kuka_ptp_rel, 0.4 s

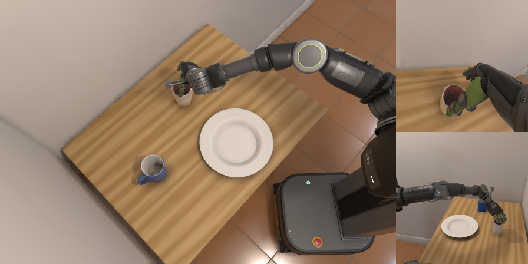R joints 107 34 43 53 81 65 -58, 653 -378 143, 34 -1 -94, -1 -100 0, 83, tips 16 -2 113, 25 100 110, 7 102 114, -11 102 110, -29 98 91. Torso joints 731. Camera 550 228 1106, 4 -39 -92, -100 2 -5

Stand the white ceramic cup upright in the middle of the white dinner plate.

PTP_REL {A1 -1.93, A2 -0.74, A3 -0.02, A4 -1.37, A5 -0.01, A6 -1.13, A7 0.53}
